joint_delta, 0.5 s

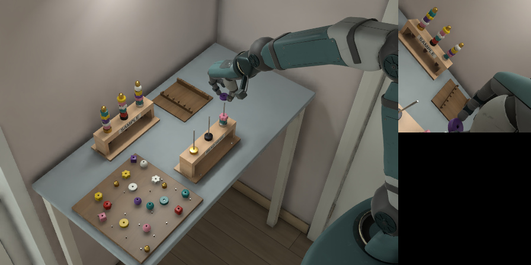R joints 0 11 117 13 -15, 584 3 196, 5 -16 -99, 98 20 2, 10, tips 15 28 125, 15 63 126, 6 44 72. Torso joints 581. Base. Camera -91 673 1090, 51 -44 -74, -64 -76 2

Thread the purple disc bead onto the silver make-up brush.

R505525513462500490t500503500i500497499m500500500 B500500500
